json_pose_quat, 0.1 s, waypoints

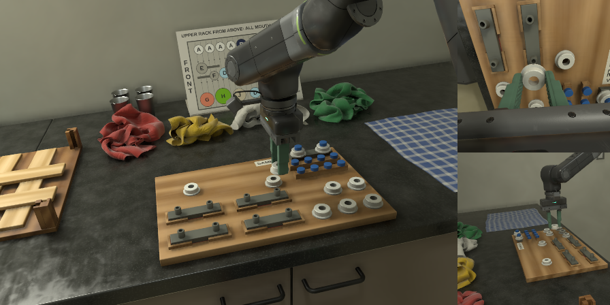R 590 262 968, 0 0 -100, 97 22 0, 32. Base. Camera -99 319 1375, 88 6 -48, 3 -100 -8
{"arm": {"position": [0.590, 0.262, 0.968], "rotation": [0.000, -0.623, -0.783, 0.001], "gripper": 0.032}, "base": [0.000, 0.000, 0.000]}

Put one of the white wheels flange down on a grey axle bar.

{"arm": {"position": [0.590, 0.270, 0.924], "gripper": 0.000}}
